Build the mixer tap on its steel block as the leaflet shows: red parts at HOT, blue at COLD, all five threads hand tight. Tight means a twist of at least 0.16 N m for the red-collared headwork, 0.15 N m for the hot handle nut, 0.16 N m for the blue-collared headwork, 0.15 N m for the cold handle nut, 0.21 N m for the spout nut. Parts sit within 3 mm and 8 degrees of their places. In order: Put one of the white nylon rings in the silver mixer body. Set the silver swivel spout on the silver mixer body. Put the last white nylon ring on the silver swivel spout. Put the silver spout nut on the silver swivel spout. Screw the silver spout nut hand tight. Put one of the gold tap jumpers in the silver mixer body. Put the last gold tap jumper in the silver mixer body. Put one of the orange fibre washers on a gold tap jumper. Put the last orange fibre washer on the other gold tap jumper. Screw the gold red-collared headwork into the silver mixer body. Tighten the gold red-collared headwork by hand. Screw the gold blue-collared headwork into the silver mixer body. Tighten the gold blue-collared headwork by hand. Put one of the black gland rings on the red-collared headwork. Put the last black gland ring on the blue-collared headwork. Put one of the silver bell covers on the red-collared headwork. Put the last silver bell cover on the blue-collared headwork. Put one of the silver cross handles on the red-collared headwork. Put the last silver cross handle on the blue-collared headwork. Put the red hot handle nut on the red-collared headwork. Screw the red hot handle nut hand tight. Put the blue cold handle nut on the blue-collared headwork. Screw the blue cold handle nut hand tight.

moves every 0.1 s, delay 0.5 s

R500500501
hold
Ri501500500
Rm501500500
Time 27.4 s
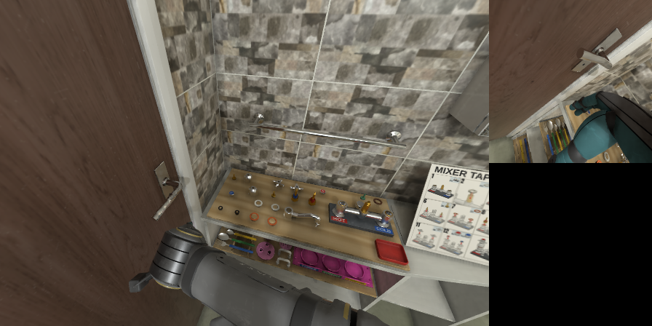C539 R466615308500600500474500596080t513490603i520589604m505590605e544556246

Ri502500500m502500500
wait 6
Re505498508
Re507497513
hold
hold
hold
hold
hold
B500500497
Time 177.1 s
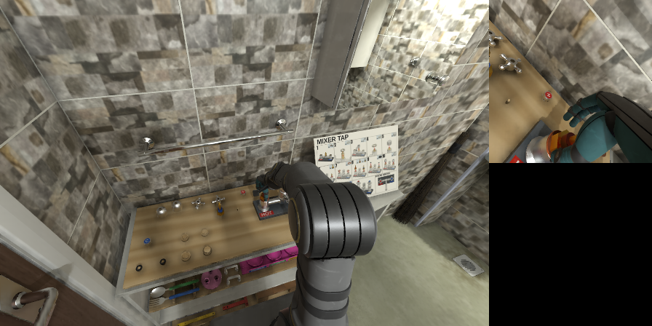C539 R517639378500600500473500596040t511511605i520563605m505563605e527551287

R521501510
R524501511
R526500506m499496500
R527500502m499495500
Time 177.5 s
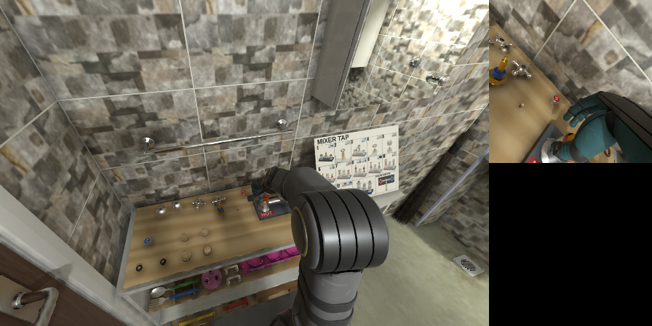C539 R517639371500600501473499596034t513517605i520563605m505563605e529549281

R523500507i499495500m500496500
R515501516i498493500m500499500
R502501522i498493499m500501500
R491500523i499498500
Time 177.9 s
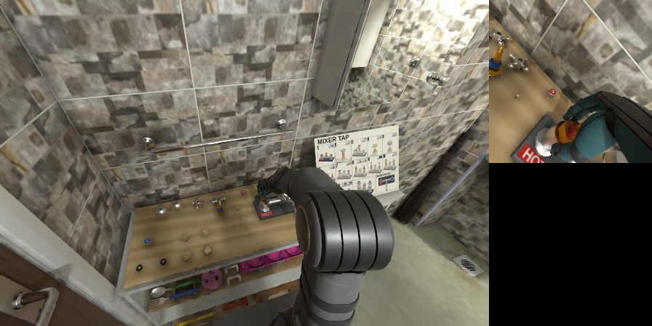C539 R523640373500600500473500596037t513516605i521567606m505565605e530550283

R484500512
R482499500i501502500
R486499494
R492499494
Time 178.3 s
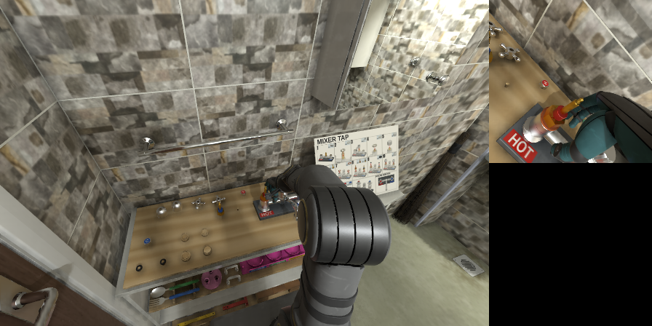C539 R529640376500600500473500596034t513516605i520563606m505562605e530551287

hold
Rt504501500
hold
Rt505501500
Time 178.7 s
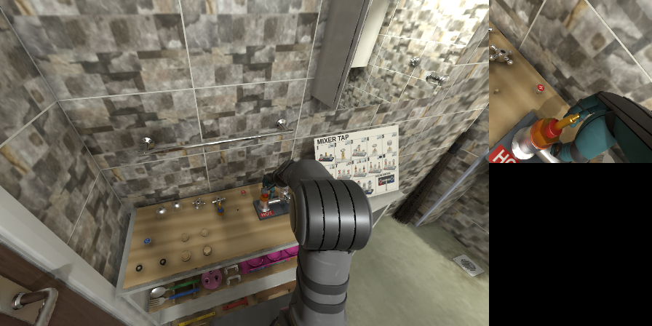C539 R524640379500600500473500596035t511515605i520563605m505563606e528551288

Rt506502500
hold
Rt506503500
hold
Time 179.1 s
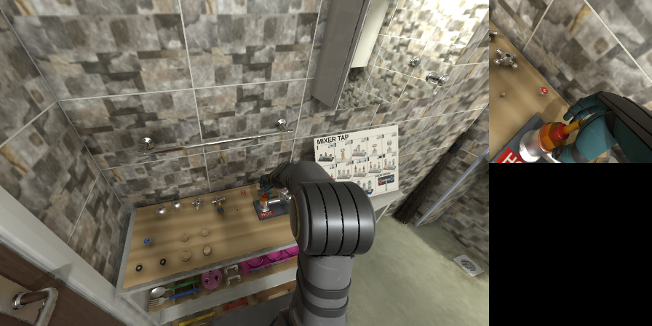C539 R523640378500600500473500596036t510514605i520563605m505563606e528551288

R494500499
R487500498t505504499
R480500498t505505499
R477500500
